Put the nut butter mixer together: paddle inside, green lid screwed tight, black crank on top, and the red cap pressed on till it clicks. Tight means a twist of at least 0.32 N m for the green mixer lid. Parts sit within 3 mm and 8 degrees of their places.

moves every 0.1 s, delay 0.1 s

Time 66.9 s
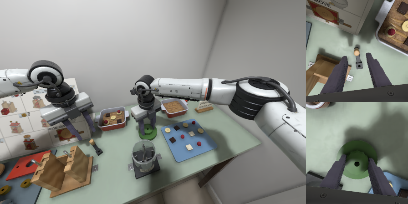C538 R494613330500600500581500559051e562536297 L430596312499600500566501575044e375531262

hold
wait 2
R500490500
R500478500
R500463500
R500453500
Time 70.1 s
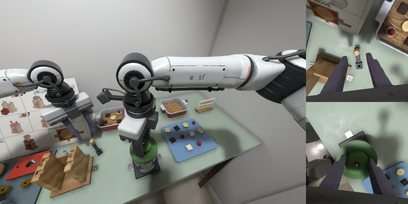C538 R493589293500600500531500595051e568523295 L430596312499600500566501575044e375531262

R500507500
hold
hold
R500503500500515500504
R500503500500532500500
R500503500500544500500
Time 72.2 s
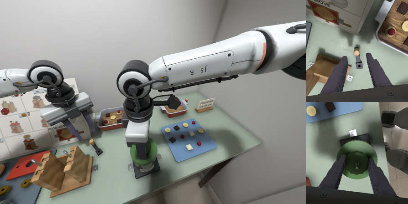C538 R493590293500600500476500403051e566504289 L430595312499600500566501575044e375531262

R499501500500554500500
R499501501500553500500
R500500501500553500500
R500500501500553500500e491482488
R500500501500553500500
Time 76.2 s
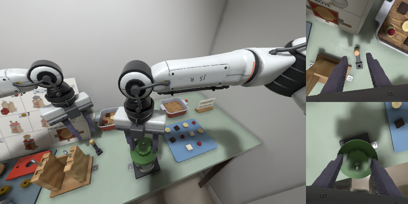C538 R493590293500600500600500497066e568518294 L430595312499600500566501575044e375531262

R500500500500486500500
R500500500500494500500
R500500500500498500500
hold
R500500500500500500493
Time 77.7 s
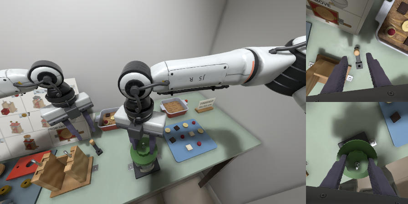C538 R493590293500600500594500465050e568516293 L430596312499600500566501575044e375531262

R500501500500552500500
R500500500500552500500
R500500500500552500500
R500500500500552500500
R500500500500552500500
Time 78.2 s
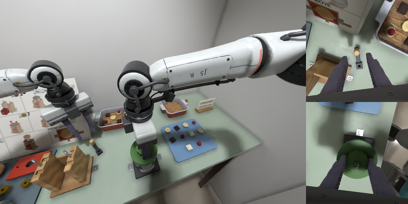C538 R493590293500600500523500403050e567509291 L430596312499600500566501575044e375531262

R500500500500552500500e495484493
R500500500500552500500
R500500500500552500500
R500500500500552500500
R500500500500552500500
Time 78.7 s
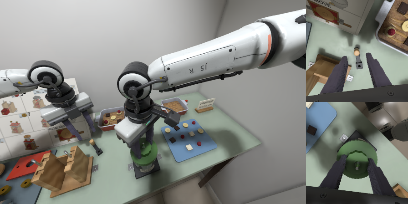C538 R493591293500600500425500434050e564501286 L430596312499600500566501575044e375531262

R500500500500552500500e492483489
R500500500500552500500
R500500500500552500500
R500500500500550500500
R500500500500539500500
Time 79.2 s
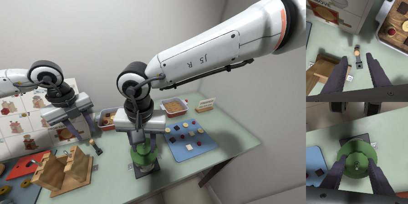C538 R493591293500600500403500524050e560492281 L430596312499600500566501575044e375531262

R500500500500527500500
R500500501500515500500
R500500501500507499504
hold
hold
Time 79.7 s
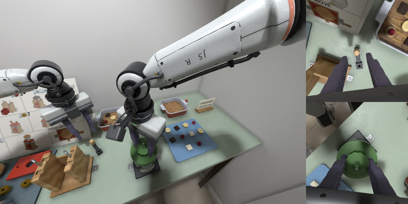C538 R493591293500600500415500553051e559490279 L430596312499600500566501575044e375531262

R500500500500503500500
hold
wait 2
R500500500500502500515
hold
hold
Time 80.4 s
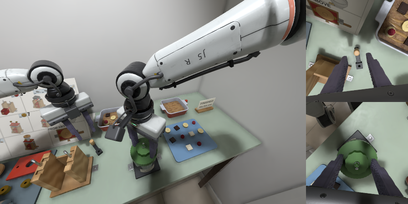C538 R493591293500600500416500554066e559490279 L430596312499600500566501575044e375531262

hold
R500493500 L500505500
R500481500 L500515499
R504471503500501500500 L500525498
R511467507500503500500 L500533499
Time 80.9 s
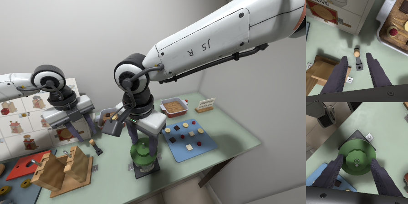C538 R493585293500600500416500555066e560489278 L430600312499600499566501575044e375532262

R521471514500505500494 L500532500
R533481521500507500500 L500525500
R541489525499509500489 L501516500
R544493527499510499500 L501508500
R545494529500510499494 L500504500500500500460
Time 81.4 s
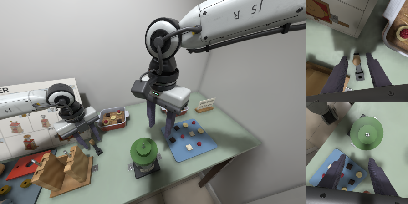C538 R509574304499600499424500565055e574486274 L431613311499600499566501575044e375537262

R545494529501509499500 L499502500500500500460
R545494528500510500495e524503493 L500501500500500500460
R544494528500510500500e521504494 Le500496499
R537495524500508499500 L500500500500500500470
R527497517500505499500
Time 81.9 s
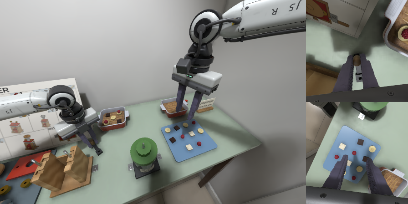C538 R533570319499600499437500578044e588489271 L431614311500600500566501575017e375537262

R515498510501503499500
R506499504
hold
hold
hold
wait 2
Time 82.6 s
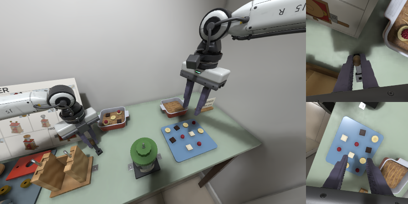C538 R539570323500600500440500580044e592490271 L431614311499600499566501575017e375537262

L500489500
L501476500
L505465499500504500500
L510460498500509500500
L521463496500517500500
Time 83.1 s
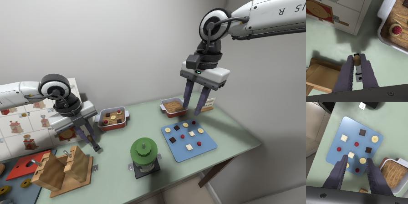C538 R539570323500600500440500580044e592490271 L432603311500600500569500572017e375534262

L532470494500525500500
L541476493500532500500e520485524
L545480492500536500500e524484526
L547482491500537500500
L547482491499537499500
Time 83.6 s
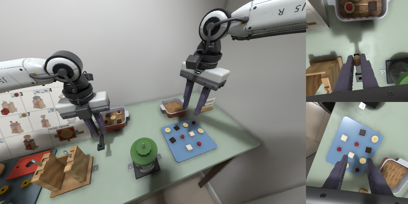C538 R539570323500600500440500580044e592490271 L452588308499600501597501525017e384526272

L546481491499538499500
L546481491500538500500
L547482491500537500500e538487522
L547482492500537499500e540487519
L547481492500537499500
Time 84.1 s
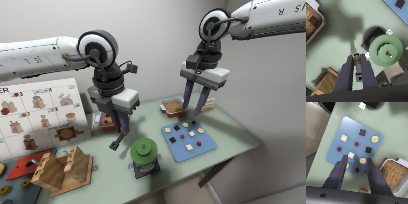C538 R539570323500600500440500580044e592490271 L477578303499600500590501456017e403520286

L546481491500537499500
L546482491500537500500
L544483492500535500500
L534487494500527500500
L521492496500518499500
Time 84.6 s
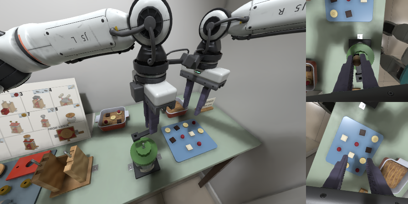C538 R539570323500600500440500580044e591490271 L502568298499600500542500409017e427515294

L510496498500509499500
hold
hold
hold
L500511500e496501500
L500522500e497507502
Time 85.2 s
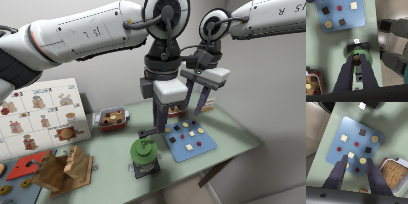C538 R539570323500600500440500580044e592490271 L506566298500600500531500405017e433515295

L500527500
L500527500
L500523500
L500517501
L500512501
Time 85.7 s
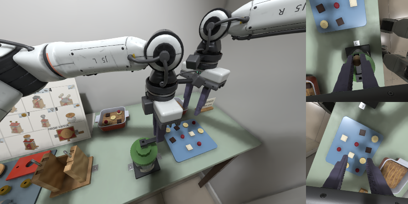C538 R539570323500600500440500580044e592490271 L506579297500600500531500405017e431521297

L500508500
L500505499
hold
hold
L500500500500499500520
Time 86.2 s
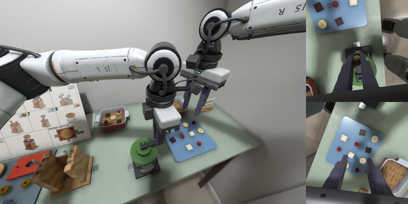C538 R539570323500600500440500580044e592490271 L506583298500600500531500405017e431523297

hold
L500500500500500499500
hold
hold
hold
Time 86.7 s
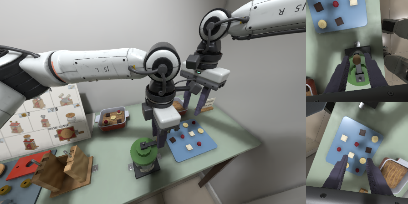C538 R539570323500600500440500580044e592490271 L506583298500600500532500405037e431523297

L500494500
L499482500
L494475502500498500500
L484475505500494500500
L472482509500490500500
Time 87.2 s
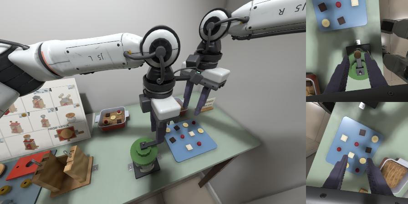C538 R539570323500600500440500580044e592490271 L504575298500600500534500406037e430520296

L462490512500486500500
L457495513500484501500e461497488
L455497514500484501500
L456497514500484501500
L458498513500485500500
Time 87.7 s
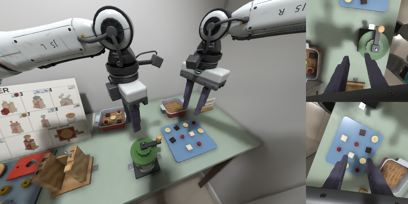C538 R539570323500600500440500580044e592490271 L482571305500600500558500419037e412518291

L465498511500487500500
L475498508500491501500
L487499505500495501500
L495500502
hold
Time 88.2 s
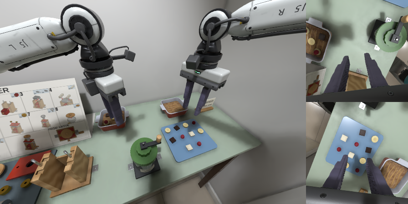C538 R539570323500600500440500580044e592490271 L469570309500600500572500430037e400520285

hold
hold
B502500505
B506500517
B512500534
B517501549
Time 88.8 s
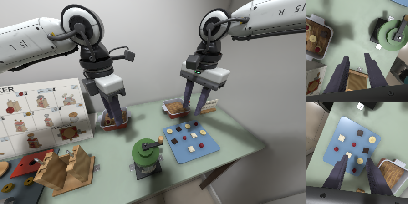C538 R539570323500600500440500580044e592490270 L468570309500600501571501430037e400520286

R498501501 L498501500 B520501560
B522501563
B521501560
B517501551
L501499500 B512501537
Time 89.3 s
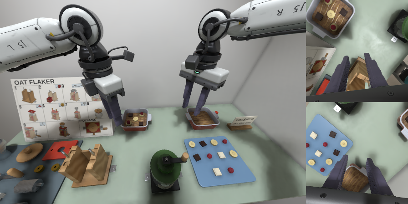C538 R539570323500600500440500580044e593490268 L468570309500600500572500430037e401520285

R501499499 B506500519
hold
R502500499 L502500500
L501500500
R500500500
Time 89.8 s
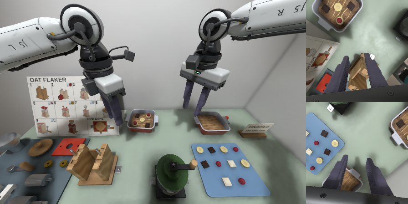C538 R539570323500600500440500580044e591490271 L468570309500600501571500430037e399520285

hold
hold
R501500500
R508503504
R518506508e513511502
R530511513e522519503
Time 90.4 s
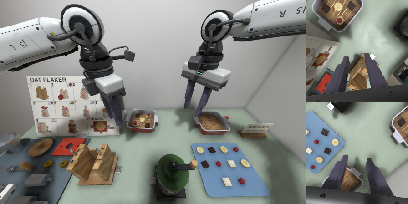C538 R542571324500600500440500580044e593491271 L468570309500600500571500430037e400520285

R540514516e524521502
R544515518e525524501
R544515519e522523500
R544515519
R544515518e516520500
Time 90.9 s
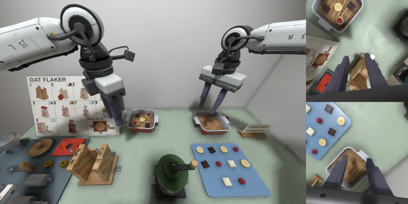C538 R563578333500600500440500580044e605502272 L468570309500600501571500430037e399520285

R544515518e515522501
R544516519
R544515519
R543515519
R544515519
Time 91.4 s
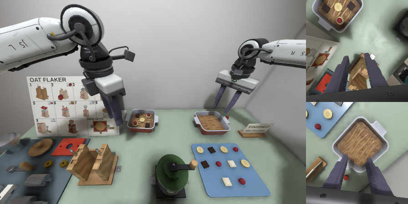C538 R587587343500600500440500580044e611513273 L468570309500600501571500430037e400520285

R544515519
R543514518
R539513517
R529510514
R519506509
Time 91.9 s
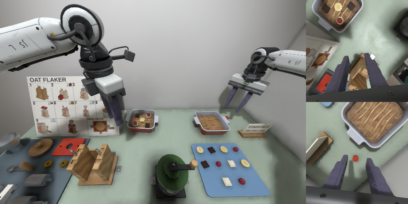C538 R611595353500600499440500580044e609523279 L468570309500600501571500430037e399520285

R509502505
hold
hold
hold
R500511502
